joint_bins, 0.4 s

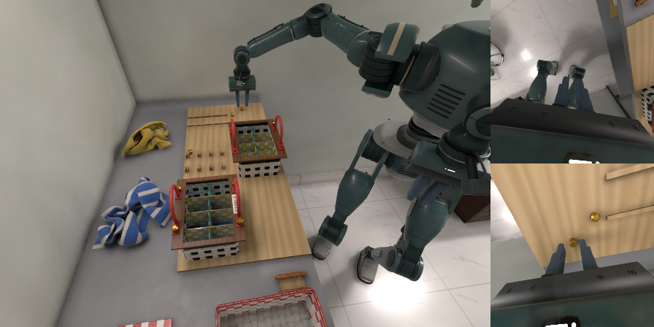R joints 82 134 -110 81 100 -66 -94, -14 -702 46, 0 1 -100, 61 -79 -1, 28. L joints 99 7 -88 104 -81 90 -84, 338 -53 204, 0 0 -100, -2 -100 0, 14. Torso joints 361. Base. Camera 786 -228 614, -60 -35 -72, -50 87 0

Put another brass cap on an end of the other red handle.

132 125 121 124 127 132 127 64 128 128 128 128 128 128 128 32 128 128 128 128
